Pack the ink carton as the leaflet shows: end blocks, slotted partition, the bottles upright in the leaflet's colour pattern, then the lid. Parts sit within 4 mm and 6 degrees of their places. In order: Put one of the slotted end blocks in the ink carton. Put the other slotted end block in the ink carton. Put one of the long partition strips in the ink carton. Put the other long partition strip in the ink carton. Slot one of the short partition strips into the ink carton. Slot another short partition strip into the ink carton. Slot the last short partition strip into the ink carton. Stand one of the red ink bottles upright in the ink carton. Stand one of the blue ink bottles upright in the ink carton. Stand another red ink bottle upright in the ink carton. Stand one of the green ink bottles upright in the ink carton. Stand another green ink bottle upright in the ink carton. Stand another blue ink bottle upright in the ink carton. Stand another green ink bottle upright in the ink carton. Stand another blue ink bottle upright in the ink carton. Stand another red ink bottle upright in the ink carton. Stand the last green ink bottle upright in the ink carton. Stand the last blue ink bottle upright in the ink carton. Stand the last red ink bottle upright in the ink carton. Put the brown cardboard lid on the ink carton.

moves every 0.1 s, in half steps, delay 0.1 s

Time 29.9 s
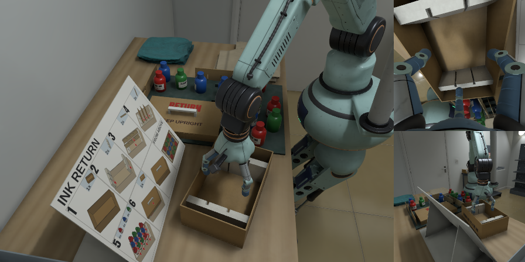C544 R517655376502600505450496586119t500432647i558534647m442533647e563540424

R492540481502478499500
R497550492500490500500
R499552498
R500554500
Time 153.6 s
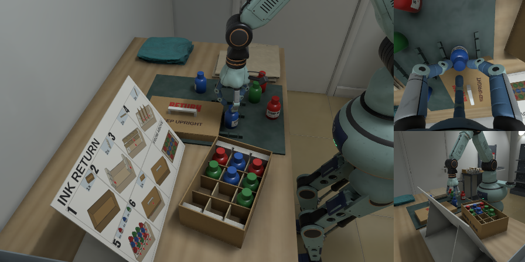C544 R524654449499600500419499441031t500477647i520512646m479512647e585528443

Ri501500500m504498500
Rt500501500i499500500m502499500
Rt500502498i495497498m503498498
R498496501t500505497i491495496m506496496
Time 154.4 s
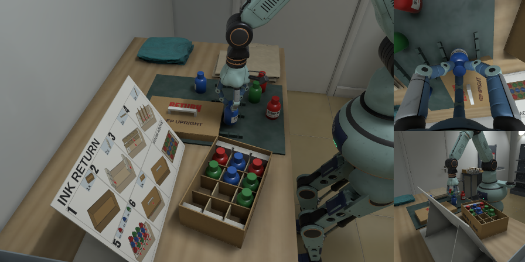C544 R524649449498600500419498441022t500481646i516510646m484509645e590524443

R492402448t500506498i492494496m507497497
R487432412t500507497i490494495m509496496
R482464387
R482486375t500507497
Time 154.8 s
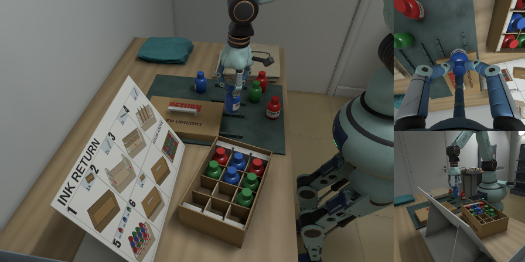C544 R523631438498600500419498441022t500481646i516510646m484509645e597520439

R482498372i490493495
R481500374500500500500
R479500372
R481500374
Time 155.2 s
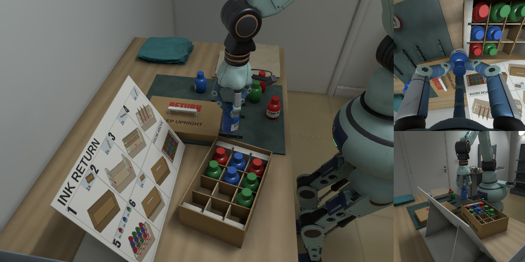C544 R518629407499600501419499441021t500481646i516509646m484509645e591524427

R482500372
R483502377
R484506393
R487508415
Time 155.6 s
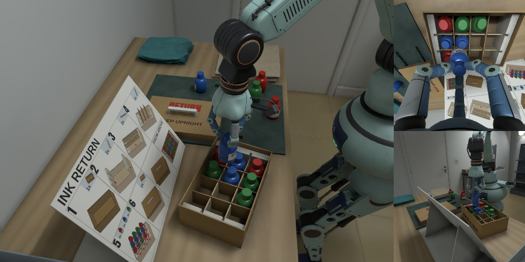C544 R514630380499600500419499441021t500481646i516509646m484509645e585531415

R492512448
R497516473
R499512491
R499508498
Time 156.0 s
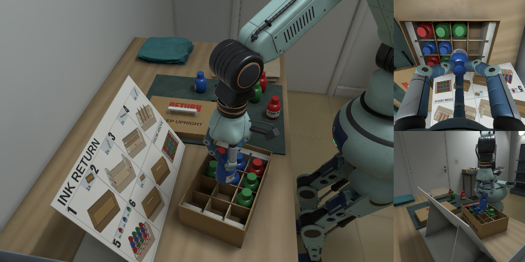C544 R513633370499600500419499441021t500481646i516509646m484509645e582534410

hold
hold
hold
R501516502496500498500i489493494m508497497
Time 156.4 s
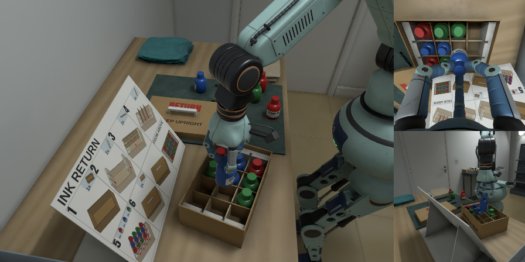C544 R512633370499600500419499441021t500481646i516509646m484509645e582534410

R502532503493500497500
R501536502496500498500
R500532500
R500522500
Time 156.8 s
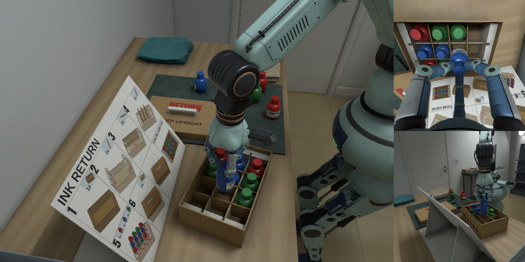C544 R513639370500600497419498441021t500481646i516509646m484509646e580537410

R501514502
R501518502
R500530500
R499544498
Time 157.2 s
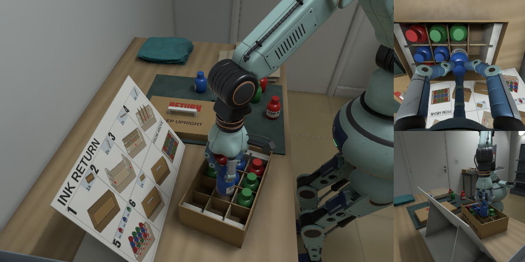C544 R513644370500600497419498441021t500481646i516509646m484509646e578538409

R500556500
R500556500
R502548499t500505498i492495496m506497498
R502530499t500502499i497498499m502499499
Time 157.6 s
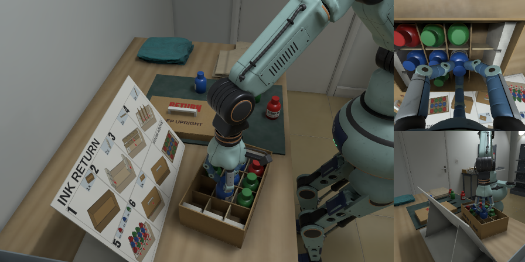C544 R513654370500600497419499441021t500481646i516509646m484509646e575542408

R500512500t500499500i501500500m499501500
Rt500497500i503501500m497502500
R500502500
Ri501501500
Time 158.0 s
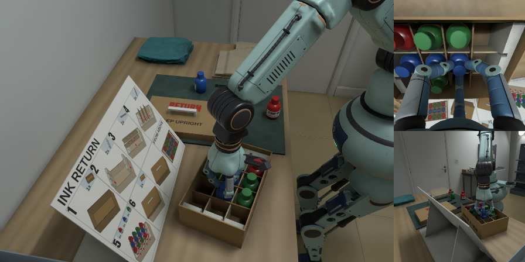C544 R513658370500600497419498441026t500479646i518510646m482511646e574544407

hold
R500496500
R500476500
R503452505t500499500i501501500m499500500
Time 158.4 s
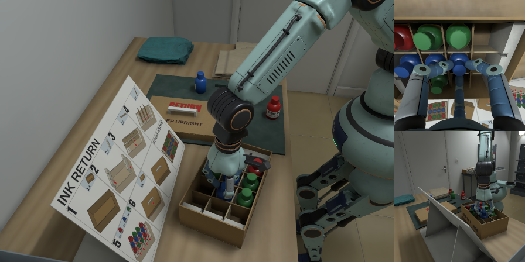C544 R513658370500600497419498441028t500478646i519511646m481511646e575543407

R513438523
R524438544t500496500i503502500m497502500
R537460567i503502500m497502500
R546484587
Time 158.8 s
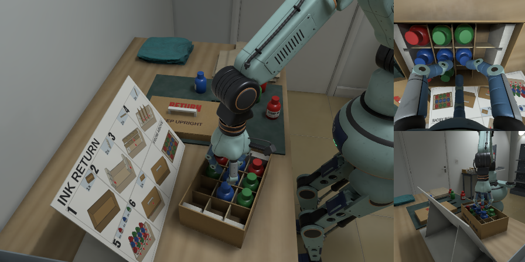C544 R517645377500600497419498441032t500476646i521512646m479512646e582533414

R553498597t500499501
R556500602502500499500
R556500602
R557500604
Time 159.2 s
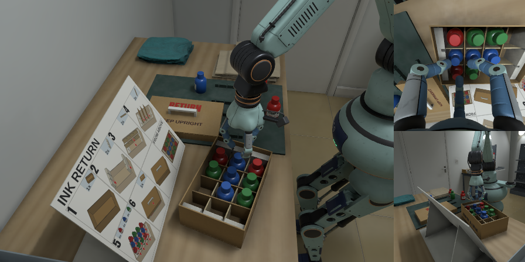C544 R528644398500600497419498441036t500474647i522513646m478513646e591524425

R557500604
R557500604
R556500602503500501500
R556500602
